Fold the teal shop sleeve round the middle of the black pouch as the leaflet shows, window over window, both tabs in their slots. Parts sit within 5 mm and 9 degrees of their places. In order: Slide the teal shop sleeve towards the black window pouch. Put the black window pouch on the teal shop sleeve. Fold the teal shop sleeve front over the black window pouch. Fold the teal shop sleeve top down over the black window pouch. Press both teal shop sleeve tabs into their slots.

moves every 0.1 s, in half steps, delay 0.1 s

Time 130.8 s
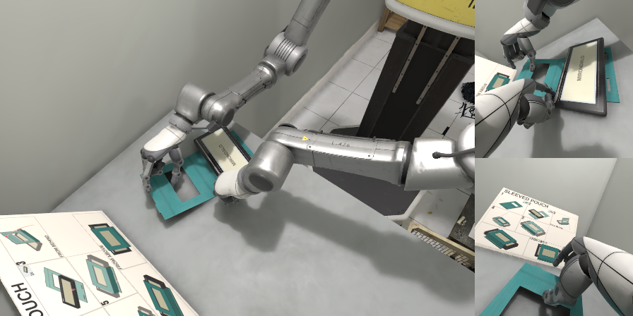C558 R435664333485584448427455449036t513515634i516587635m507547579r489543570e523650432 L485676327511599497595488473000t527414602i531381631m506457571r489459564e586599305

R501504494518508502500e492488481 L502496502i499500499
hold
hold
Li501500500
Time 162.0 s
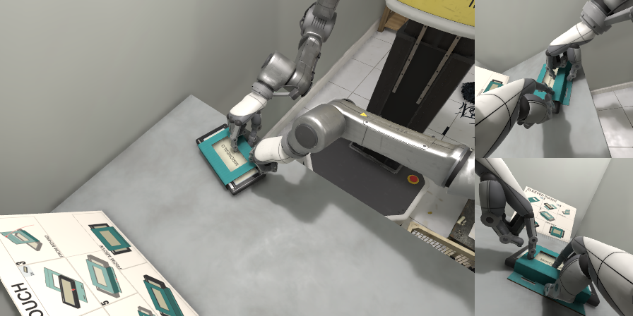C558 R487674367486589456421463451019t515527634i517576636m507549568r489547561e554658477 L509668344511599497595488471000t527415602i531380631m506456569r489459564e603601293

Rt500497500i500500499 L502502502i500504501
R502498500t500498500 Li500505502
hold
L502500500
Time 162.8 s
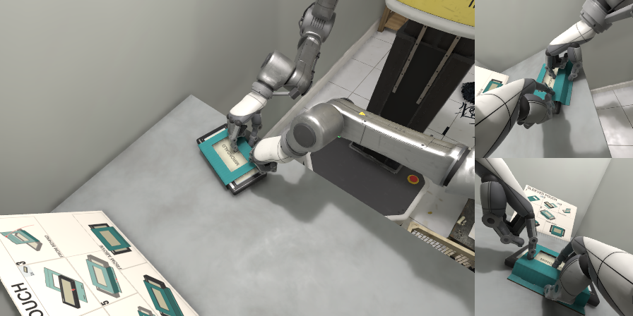C558 R488674367487589457421464450021t514525634i517577635m507547575r489544567e553658477 L509668343512599496595487471000t527415602i531382631m506456569r489459564e602601293

Rt501514497m500500497r500500497
Rt500511498i501490498m500500497r500500497
Rt500505499i501496499m500500497r500501497
Rt500503500i500498500m500500498r500501498
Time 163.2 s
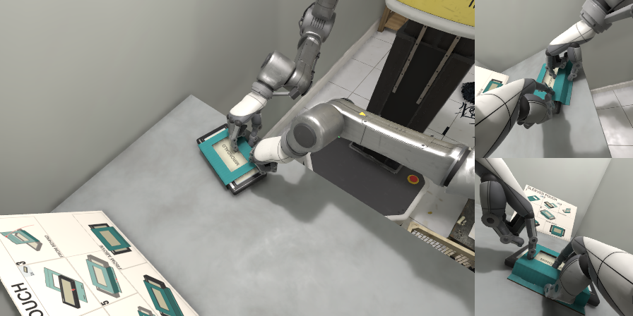C558 R488674367487589457421464450020t515526634i516576635m507547573r489544565e553658477 L509668343512599496595487471000t527415602i531381631m506456569r489459564e602601293

Rt500501500i500499500m500500501r500500501 L502500502i499503501
R502496502t500500499i500499500
R502494502t500499500i500500499m500500502 L502498502
R502492502i500501500 L502494500i500503500
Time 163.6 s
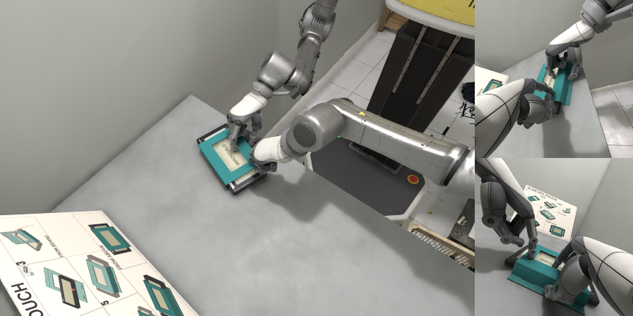C558 R488674367487589457421464450022t514525634i516577635m507547573r489544565e553658478 L509668344512599496595487471000t527415602i531382631m506456569r489459564e602601293

R502488502t500499500i500501500 L502484500
R504488502t499496500i500504500 L502480502i500501500
Rt499492500i500508500m500500503r500499503 L502486502i500497500
R502498500m500500504r500499504
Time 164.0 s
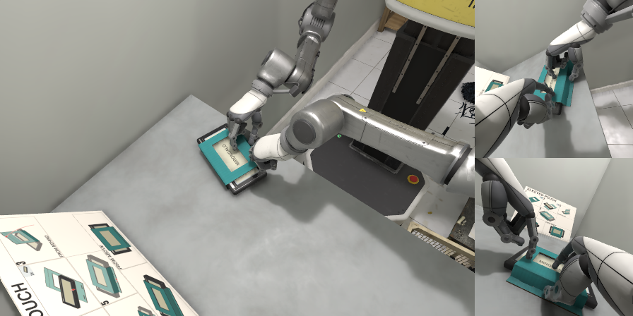C558 R488672367487589457421464450024t514523634i516579635m507547574r489544565e553657478 L509666344513599496595487471000t527415602i531385631m506456569r489459564e601599293

Rt499495500m500500505r500499505
Rr500500503
hold
R502496500r500500501 L502496500
R502478500m500500501 L502478500
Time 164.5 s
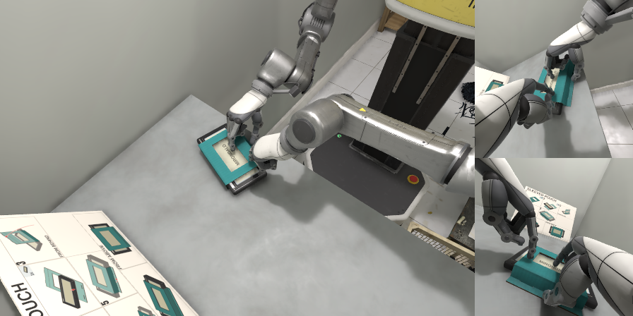C558 R488672367487589457421464450035t513516634i516586635m507547579r489543571e553657478 L509666344513599496595486471000t527415602i531382631m506456569r489459564e601599293

R502458500 L504454498
R500434498508500497500e446492484 L512432482500502500500
R495420495517502492500e417490462 L520422467
R493420489523504487500e402488437 L522432463500502500500
